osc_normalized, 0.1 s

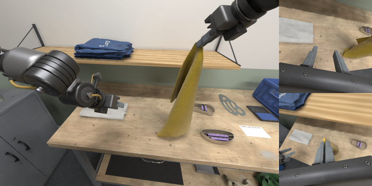R 570 -160 633, 64 32 -69, 45 -89 0, 3. L 516 149 381, 64 -28 -71, -25 -96 15, 44. Base. Head 6 34. Camera 138 9 712, 82 8 -57, 10 -100 0

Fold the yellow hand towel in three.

[-0.002, 0.001, 0.030, 0.000, 0.000, 0.000, 0.98, 0.001, 0.001, 0.030, 0.000, 0.000, 0.000, 0.19, 0.000, 0.000, 0.000, 0.000, 0.000]
